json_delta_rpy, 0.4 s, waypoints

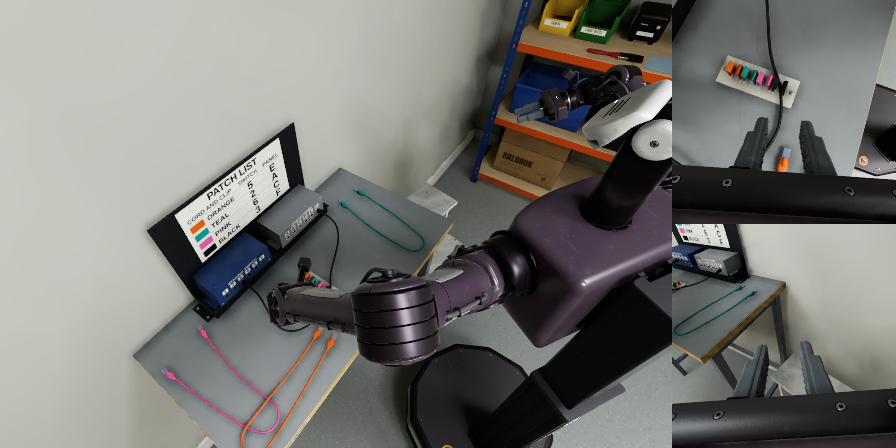R 582 -344 234, 41 82 -39, 89 -45 0, 30. L 288 476 120, 40 -39 -83, -70 -72 0, 31. Base. Camera -181 560 965, 61 -20 -76, -37 -93 -6

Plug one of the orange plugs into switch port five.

{"right": {"position": {"x": -0.2, "y": 1.9, "z": 0.6}, "rotation": {"roll": -0.1, "pitch": 0.0, "yaw": 0.0}}, "left": {"position": {"x": -54.5, "y": 58.8, "z": -28.8}, "rotation": {"roll": -7.6, "pitch": -8.0, "yaw": -9.3}}}
